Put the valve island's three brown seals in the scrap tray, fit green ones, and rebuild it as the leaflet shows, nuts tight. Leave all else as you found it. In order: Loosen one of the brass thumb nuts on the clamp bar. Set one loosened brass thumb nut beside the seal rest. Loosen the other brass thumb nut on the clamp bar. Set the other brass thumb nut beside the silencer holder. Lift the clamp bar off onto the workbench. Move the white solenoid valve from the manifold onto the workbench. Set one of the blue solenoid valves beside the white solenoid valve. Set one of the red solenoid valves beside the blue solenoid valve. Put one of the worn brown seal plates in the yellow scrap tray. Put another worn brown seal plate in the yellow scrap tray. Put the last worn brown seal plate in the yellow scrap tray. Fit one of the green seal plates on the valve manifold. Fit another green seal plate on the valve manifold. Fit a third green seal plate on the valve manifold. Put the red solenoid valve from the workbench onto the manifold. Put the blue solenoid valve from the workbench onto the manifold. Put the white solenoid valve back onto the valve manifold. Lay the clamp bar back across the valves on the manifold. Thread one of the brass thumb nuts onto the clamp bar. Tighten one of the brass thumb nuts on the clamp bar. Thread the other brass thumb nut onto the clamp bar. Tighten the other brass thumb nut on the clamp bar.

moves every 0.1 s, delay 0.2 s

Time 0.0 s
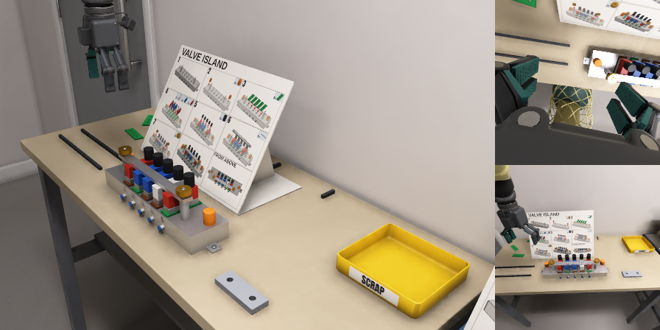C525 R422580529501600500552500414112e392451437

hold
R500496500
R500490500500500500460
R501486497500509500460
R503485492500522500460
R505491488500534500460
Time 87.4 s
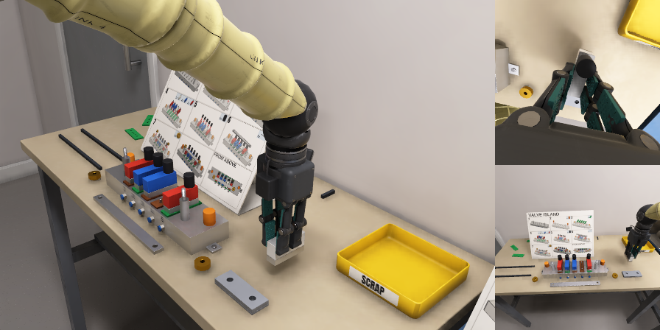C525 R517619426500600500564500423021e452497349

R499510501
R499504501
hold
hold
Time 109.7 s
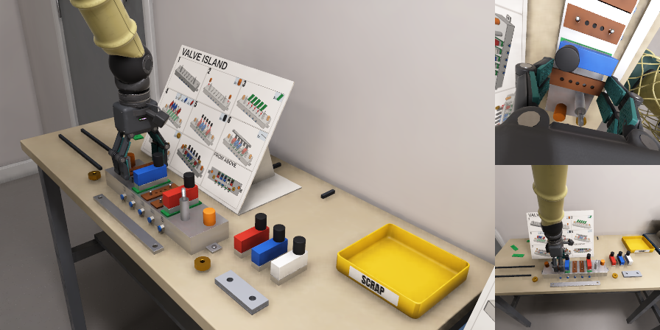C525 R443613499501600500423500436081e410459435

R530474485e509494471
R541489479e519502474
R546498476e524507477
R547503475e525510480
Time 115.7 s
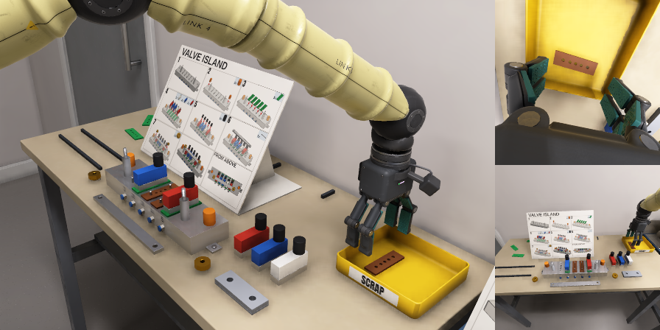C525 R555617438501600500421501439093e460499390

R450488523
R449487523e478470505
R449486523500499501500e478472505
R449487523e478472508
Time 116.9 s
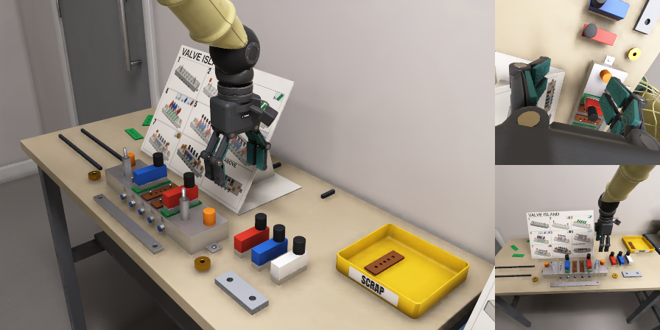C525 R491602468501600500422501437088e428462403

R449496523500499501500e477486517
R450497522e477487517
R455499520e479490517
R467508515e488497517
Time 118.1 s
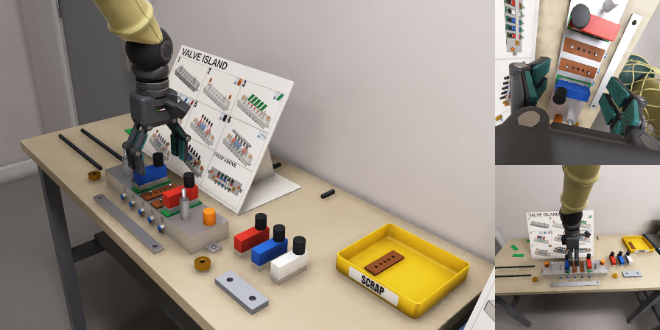C525 R456607484500600500423500436088e415456419

R499507500
R499515499
R499523500
R500526500e510513515
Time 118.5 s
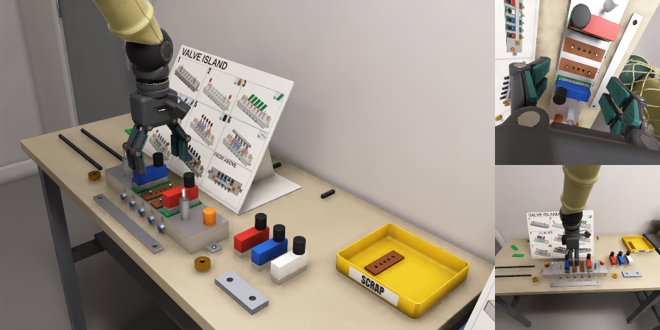C525 R456609484500600500423500436088e416458421

R500525500e510513514
R500521500e508511512
R499515500e505508509
R499510500e503505506
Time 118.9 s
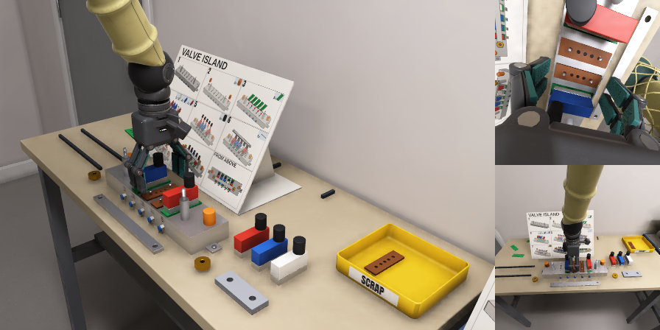C525 R456620484500600500423500436088e420463427

Re502503503
R500501500
hold
R500500500500500500460
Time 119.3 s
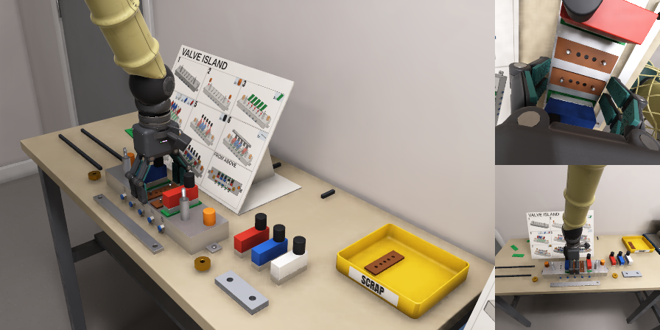C525 R456623484500600500423500436088e421464428

R500500500500500500460
R500500500500500500460
R499500500500500500490
R499500500500500500490
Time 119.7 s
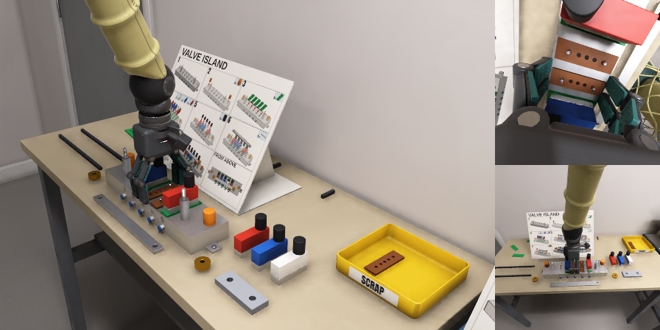C525 R456623484500600500423500436081e421464428

R500500500500500500490
hold
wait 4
R500486500
R500470500
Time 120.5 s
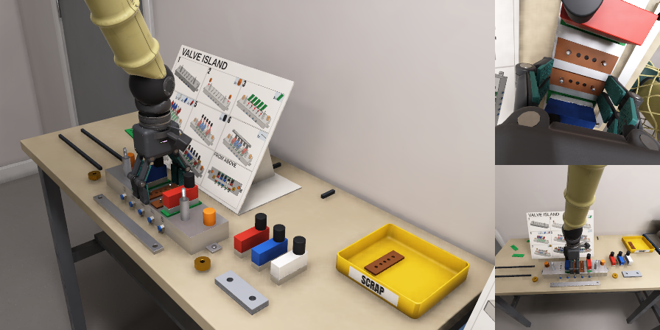C525 R456623484500600500423500436081e421464428

R499456500e484479475
R501452499e484479471
R515461493e494487471
R530475487e507497473
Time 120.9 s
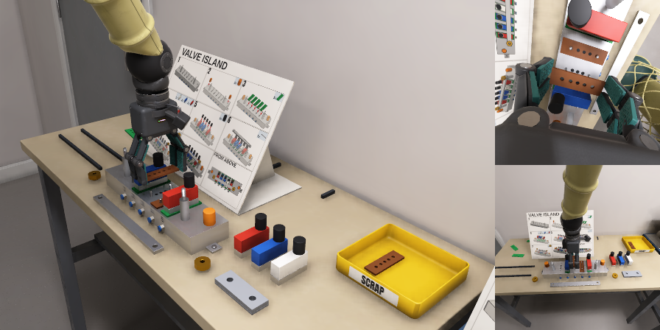C525 R456607484501600500423501436081e415456419

R542490481e518506476
R548500478e523511480
R548504477e524514482
R548504477499501499500e522514483
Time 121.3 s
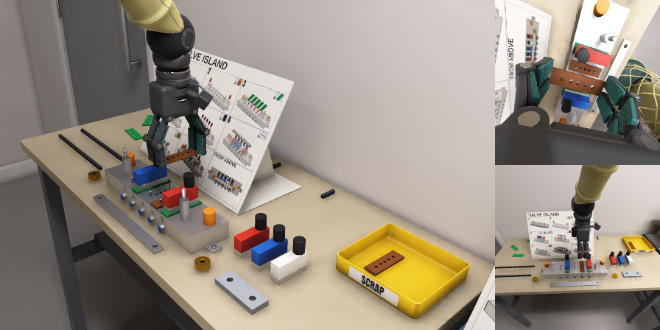C525 R472600476500600500423500436081e421457408

R548503477e521515484
R547503477e521515484
R548503477
R548504477500501499500
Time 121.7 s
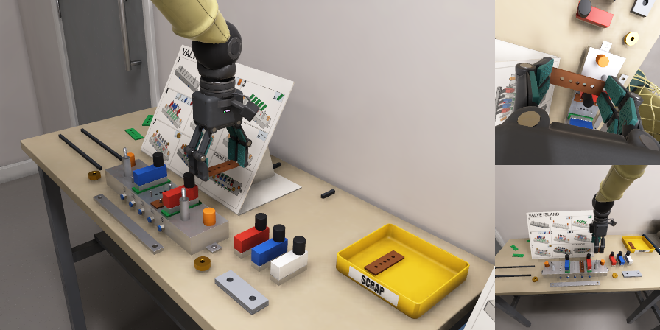C525 R493602465500600500422500437081e431464399

R547504478
R548504477e521521485
R548503478e522522485
R548504477e521523488
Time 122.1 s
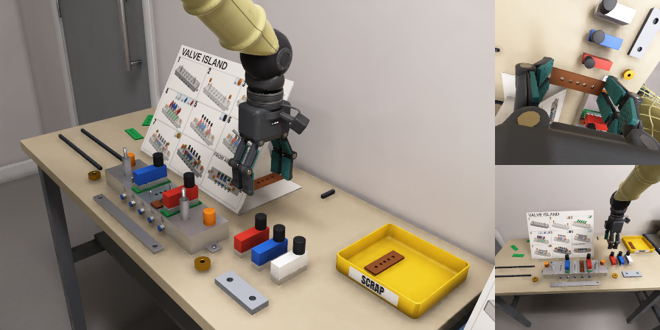C525 R514603455500600500422500438081e440473393

R548504478e519523490
R547504478500501499500e519525491
R547503478
R547503477
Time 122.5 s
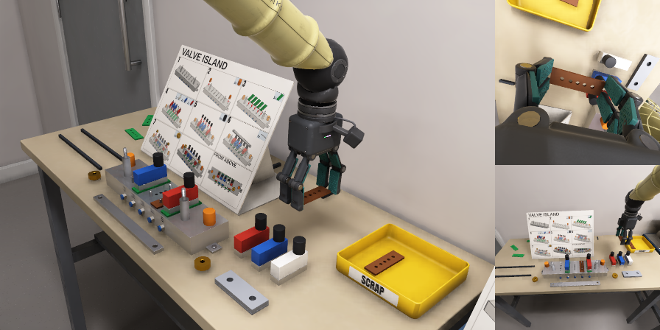C525 R535605445500600500421500438081e450484388

R548503477
R547504478
R545505479500501499500e519533498
R541506481
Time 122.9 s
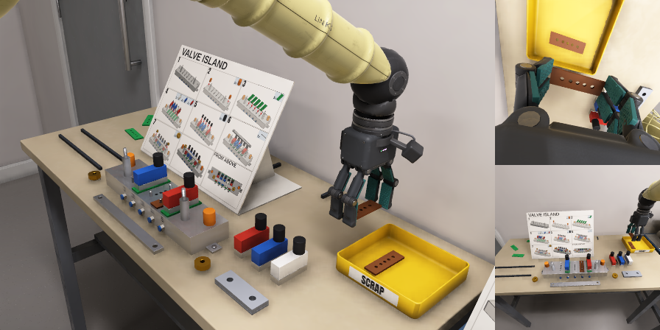C525 R555607434500600500421500438081e458497387

R529512486
R515517494
R505514499
R500507500
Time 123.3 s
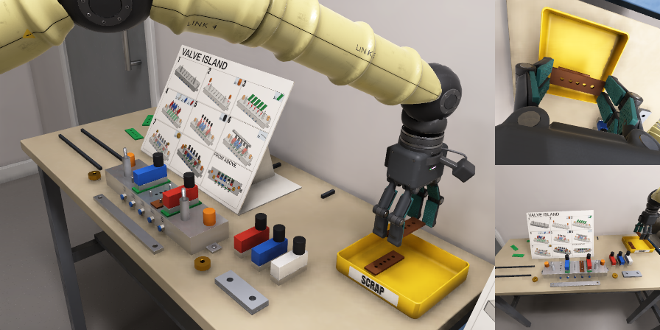C525 R569612428500600500421500439081e464509387

hold
hold
hold
hold
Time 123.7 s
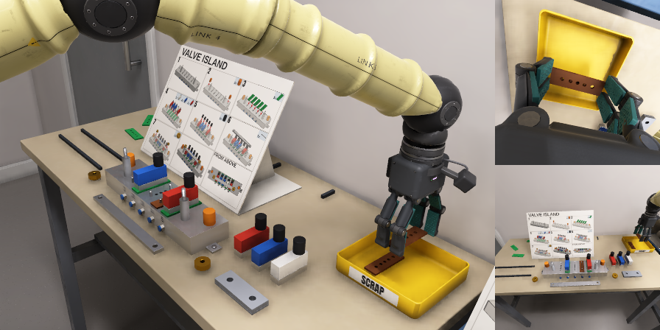C525 R569614427501600500421500439081e465510387

R500507501500498500500
R500515501500496500500
R499526501
R499532501
R499530500e506517500
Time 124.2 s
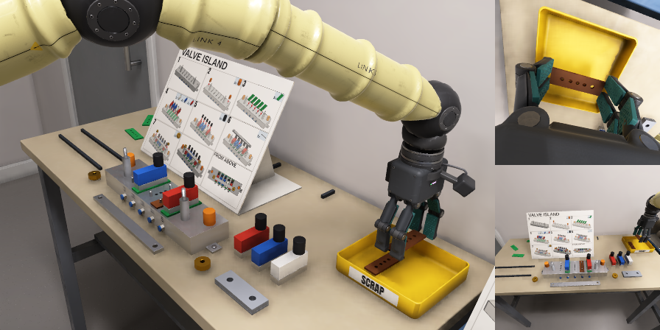C525 R569619428501600500423500436081e466513388

R500523500
R499516500
R499510501
R499504501
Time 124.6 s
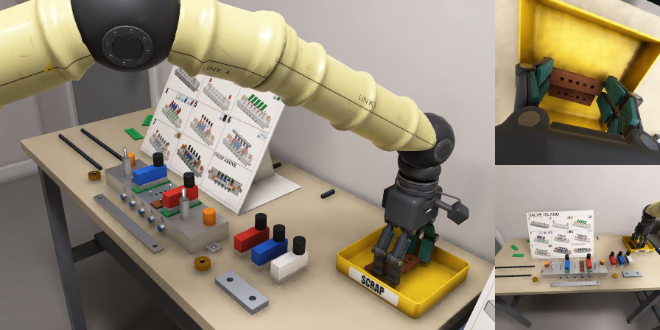C525 R569631428500600500423500436081e468519389

hold
hold
R499502500
R499500500500500499514
R499500500500500499509
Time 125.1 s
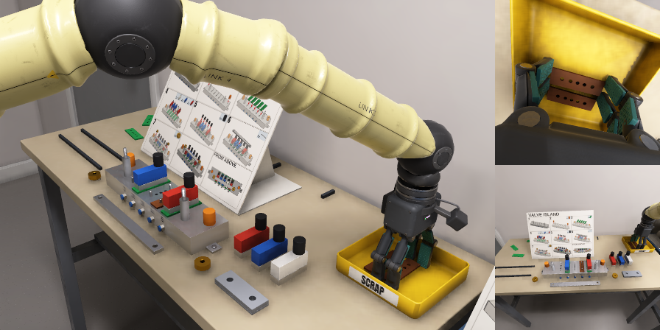C525 R569632428500600500423500436081e468520389

hold
hold
hold
R500499501
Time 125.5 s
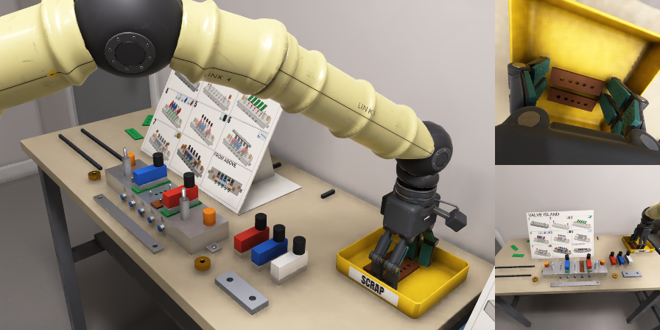C525 R569632428501600500423500436090e468519389

hold
hold
hold
R499484500
R497469501500500500503
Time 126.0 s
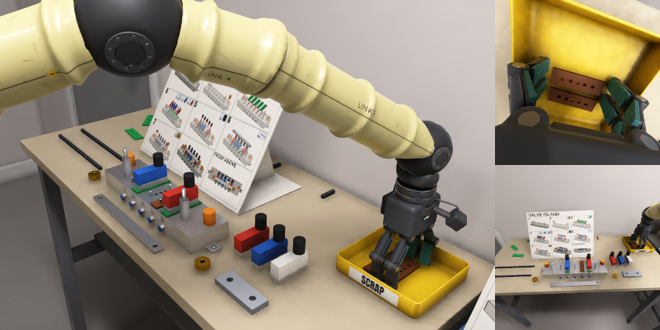C525 R569632428501600500423501436090e468519389

R485462507500500500503
R470467514500500500497
R459476519e482459495
R452484522e481462497
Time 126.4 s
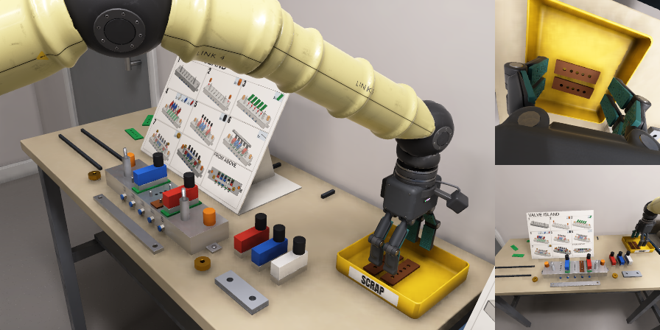C525 R565620430501600500423501436090e463507387

R450489522e480464501
R450489522e480466504
R449488523e479468506
R449488523e479470507
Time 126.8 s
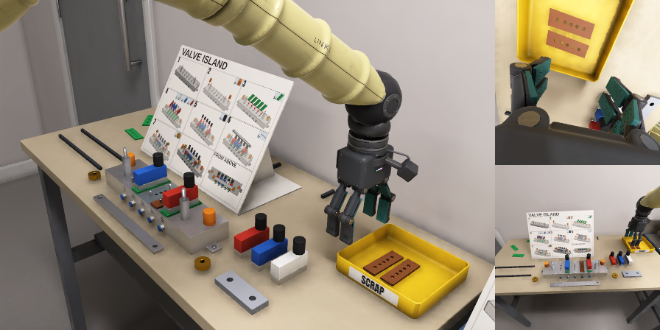C525 R545614439502600500423501436088e454490387

R450489523e479472508
R450489522e479473509
R449489522e477474511
R450488522e477476511
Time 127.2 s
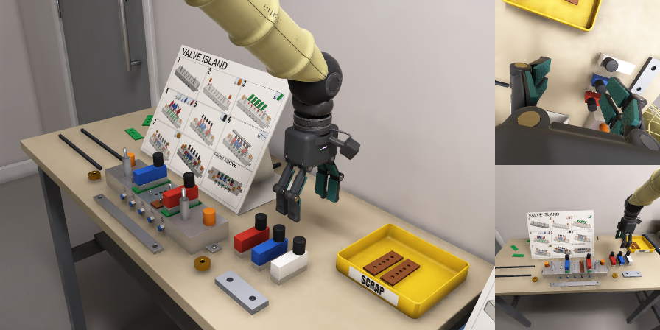C525 R523609449502600500423501436088e444477391

R450489523e477478512
R450490522e477479513
R450492523e477480514
R450493523e478482515
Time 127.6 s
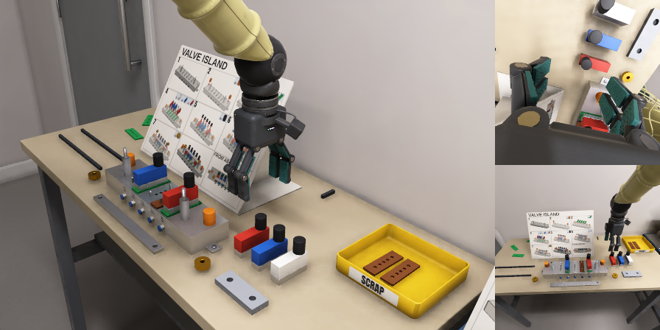C525 R502604458502600500423501436088e433466396

R449495522e477483517
R450495522e477484517
R451496522e477486517
R456498520500500501500e480489516
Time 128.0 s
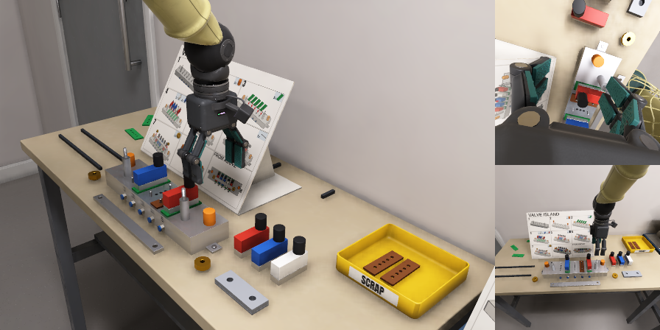C525 R480601468502600500423501436088e423458404

R467507515e489496516
R481515509e499503514
R492516504e505506510
R498510501e505505505
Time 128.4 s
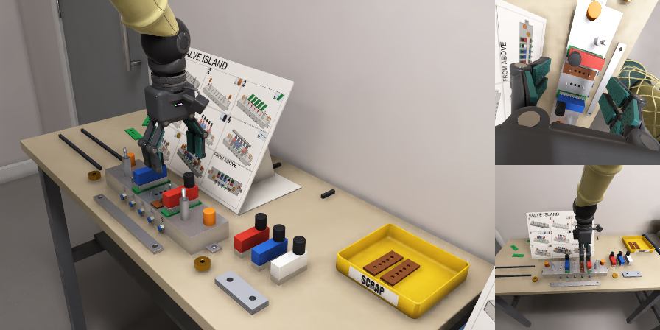C525 R464603476502600500423501436088e417455412

R500504500e503503501
R499501500e502502500
Re501500500
hold
